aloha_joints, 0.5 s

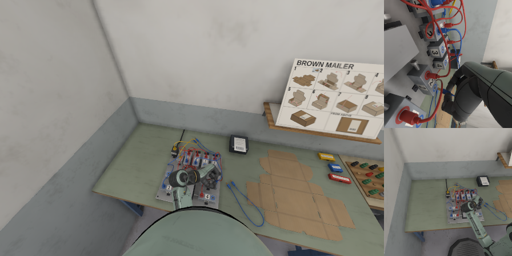R joints -19 -10 123 -57 -93 3, 433 -92 91, -20 -73 -65, 97 -26 0, 0, tips 22 42 129, 25 66 132, 8 54 76, -14 52 67. Torso joints 713. Base. Head 7 46. Camera 110 9 835, 69 8 -72, 11 -99 0
[-0.331, -0.183, 2.145, -0.995, -1.624, 0.050, 0.00, 0.022, 0.042, 0.129, 0.025, 0.066, 0.132, 0.008, 0.054, 0.076, -0.014, 0.052, 0.067, 0.713, 0.000, 0.000, 0.000, 0.115, 0.801]

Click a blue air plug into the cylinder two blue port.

[-0.309, -0.202, 2.128, -0.998, -1.570, 0.086, 0.00, 0.026, 0.068, 0.114, 0.030, 0.041, 0.113, 0.008, 0.054, 0.076, -0.014, 0.052, 0.067, 0.713, 0.000, 0.000, 0.000, 0.115, 0.802]
